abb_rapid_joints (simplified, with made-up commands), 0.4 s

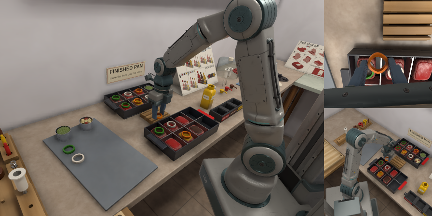R joints 36 19 -19 117 10 44 -13, 323 -338 95, 1 0 -100, -75 -66 -1, 41. Torso joints 504. Base. Camera 473 369 578, -19 -83 -53, -98 15 12
MoveAbsJ [36.1,19.4,-19.1,117.2,9.6,44.5,-12.6], v10, fine, tool0;
g_MoveTo 40.9;
Set_torso [503.9];
Set_base [0.0,0.0,0.0];

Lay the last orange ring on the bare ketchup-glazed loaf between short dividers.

MoveAbsJ [45.3,16.9,-23.0,122.3,10.1,42.6,-21.8], v300, fine, tool0;
g_MoveTo 38.9;
